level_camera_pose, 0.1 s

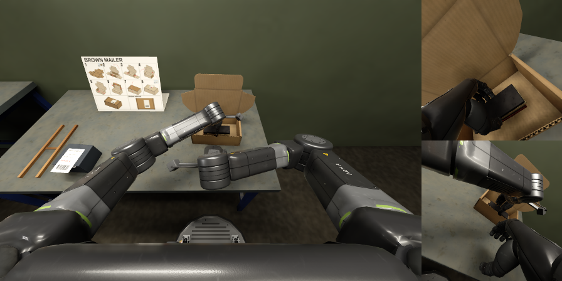R -3 488 239, 0 100 0, 6 0 100, 63, tips 15 8 124, 21 85 125, 4 86 125, -13 86 121, -27 88 109. L 34 563 497, 0 100 -1, -6 -1 -100, 45, tips 15 -16 124, 21 -76 126, 4 -76 125, -12 -75 122, -27 -71 109. Base. Head 0 52. Camera 616, 0 80 59, 100 0 0
R499622310500600500506500600063t500500500i500500500m500500500r500500500l500500500 L508641374500600499494499400045t500500500i500500500m500500500r500500500l500500500 B500500500 E500500

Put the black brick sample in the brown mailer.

L508642374500600500494500400030t500478496i500512498m500507498r500503500 E499500
